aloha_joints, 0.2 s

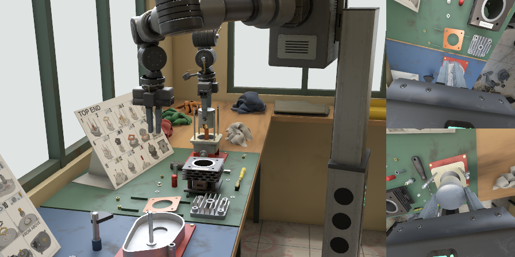R joints 92 -2 -118 100 -62 -3 -1, 426 -11 1008, 0 0 -100, 21 -98 0, 62. L joints 91 72 -104 120 -78 -6 -121, 386 455 1068, 0 0 -100, -98 -21 0, 12. Torso joints 922. Base. Camera -261 1545 1435, 41 -87 -28, -90 -43 -1
[1.592, 1.250, -1.819, 2.087, -1.369, -0.108, -2.104, 0.11, 1.599, -0.043, -2.060, 1.750, -1.079, -0.053, -0.012, 0.57, 0.922, 0.000, 0.000, 0.000]

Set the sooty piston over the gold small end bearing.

[1.592, 1.250, -1.819, 2.088, -1.369, -0.109, -2.104, 0.11, 1.595, -0.046, -2.062, 1.746, -1.078, -0.056, -0.012, 0.52, 0.922, 0.000, 0.000, 0.000]
